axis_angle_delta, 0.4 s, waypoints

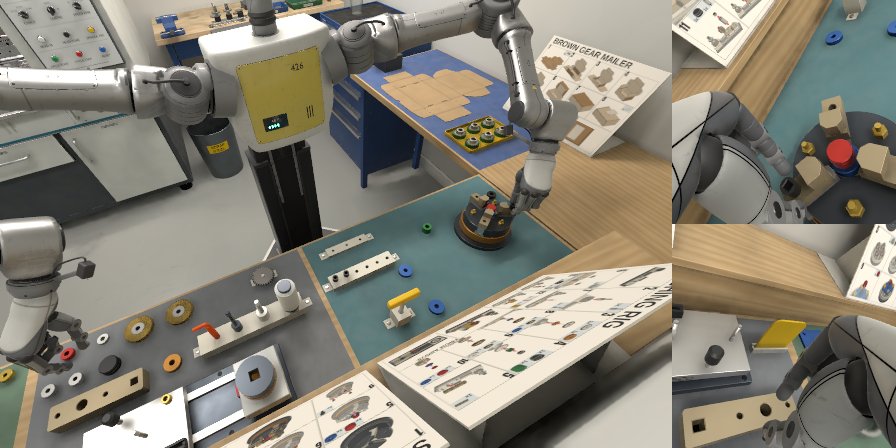R 474 -614 170, 0 1 -100, 71 -70 0, 10, tips 16 33 135, 17 71 136, 7 47 81, -11 43 71. L 594 437 109, -7 1 -100, -74 67 6, 14, tips 15 -30 134, 16 -73 136, 7 -47 77, -11 -43 71. Camera 897 -240 732, -60 27 -75, 47 88 -6

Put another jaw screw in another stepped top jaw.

right position: 0.0 0.0 0.0; gripper: 1.1; thumb: 0.0 0.0 0.0; index: 0.0 0.0 0.0; middle: 0.0 0.0 0.0; ring: 0.0 0.0 0.0
left position: 0.0 0.0 1.1; gripper: 1.4; thumb: 0.0 0.1 0.0; index: 0.0 0.0 -0.1; middle: -0.1 0.0 0.3; ring: 0.0 0.0 0.0
